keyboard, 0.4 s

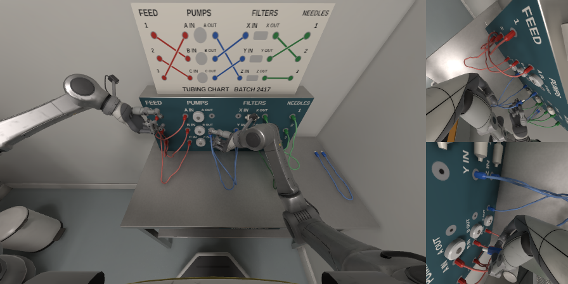R -16 427 455, -89 1 45, 9 98 16, 2, tips 18 38 122, 19 63 124, 7 49 67, -11 47 60. L -182 325 417, 99 13 0, 13 -99 -11, 17, tips 16 -27 122, 17 -74 123, 7 -47 80, -11 -43 72. Base. Head 0 46. Camera 685, 0 72 69, 100 0 0

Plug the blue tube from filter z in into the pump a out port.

R> d6 r10 w57 k7 e9 j5 x2 L> x1
